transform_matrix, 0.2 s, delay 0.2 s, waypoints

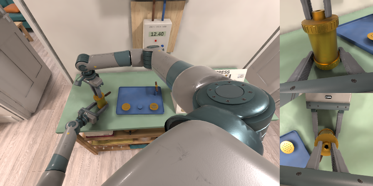R 649 -194 967, 0 0 -100, 97 24 0, 25. L 650 -197 857, 33 -89 -31, -94 -34 0, 71. Base. Head -44 52. Camera 111 -54 1610, 44 -43 -79, -69 -72 0
right matrix: -0.244 0.970 0.003 0.649 0.970 0.244 0.001 -0.194 0.000 0.003 -1.000 0.967; gripper: 0.025
left matrix: 0.107 -0.939 0.327 0.650 -0.290 -0.344 -0.893 -0.197 0.951 0.001 -0.310 0.857; gripper: 0.071
base: 0.000 0.000 0.000
head: -0.767 0.906

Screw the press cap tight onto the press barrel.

right matrix: 0.401 0.916 0.002 0.650 0.916 -0.401 0.000 -0.193 0.001 0.002 -1.000 0.968; gripper: 0.001
left matrix: 0.104 -0.941 0.321 0.650 -0.293 -0.337 -0.895 -0.197 0.950 -0.001 -0.311 0.857; gripper: 0.061
